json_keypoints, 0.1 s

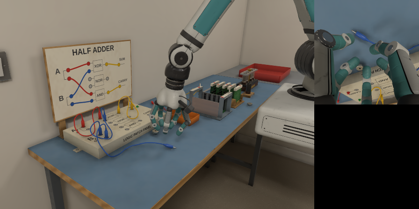R 447 220 82, 15 3 -99, 97 20 15, 53, tips 0 -47 147, 21 -7 147, 16 23 147, -16 23 146, -21 -6 147. Base. Camera 28 830 440, 56 -75 -35, -80 -61 1
{"arm": {"points": [429.1, 216.1, 200.4, 412.0, 212.4, 76.2, 482.4, 226.9, 87.4], "thumb": [0.0, -46.7, 147.0], "index": [21.3, -7.0, 146.7], "middle": [16.3, 22.8, 146.6], "ring": [-16.5, 23.2, 146.3], "little": [-21.2, -6.5, 146.7]}, "base": [0.0, 0.0, 0.000]}

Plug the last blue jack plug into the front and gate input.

{"arm": {"points": [433.2, 217.7, 175.6, 415.8, 210.1, 51.6, 483.2, 236.9, 62.2], "thumb": [0.0, -45.8, 146.6], "index": [20.7, -6.9, 146.5], "middle": [16.4, 22.9, 147.0], "ring": [-16.7, 23.4, 146.4], "little": [-20.8, -6.7, 146.5]}, "base": [0.0, 0.1, 0.000]}
